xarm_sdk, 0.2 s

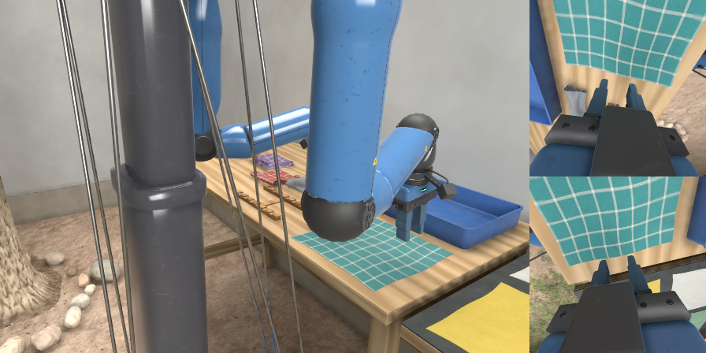R 387 -120 97, 13 1 -99, 99 0 13, 35. L 386 120 99, 14 0 -99, -99 1 -14, 35. Base. Camera -299 -580 478, 52 79 -32, 84 -55 1
right.set_servo_cartesian([387.3, -120.2, 97.0, 172.4, -0.6, 90.0])
right.set_gripper_position(313)
left.set_servo_cartesian([386.0, 119.8, 99.5, -171.7, 0.3, -90.3])
left.set_gripper_position(314)
base.move(0.0, 0.0, 0.0)

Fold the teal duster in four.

right.set_servo_cartesian([393.5, -121.2, 78.9, 175.1, -0.6, 90.0])
left.set_servo_cartesian([392.7, 118.8, 80.4, -174.3, 0.1, -90.8])
